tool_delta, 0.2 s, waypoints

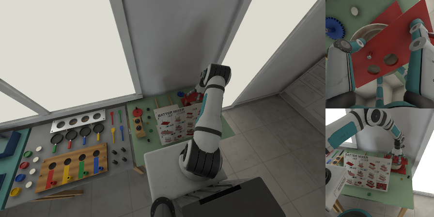R 338 869 727, 0 100 1, 27 1 -96, 102, tips 0 -64 147, 99 -33 140, 33 45 147, -33 45 147, -100 -33 138. Base. Camera 1795, 0 83 56, 100 0 0

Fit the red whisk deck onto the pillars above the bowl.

R500501502500500500485t500518498i496502503m499486498r500487498l503502502 B500500500
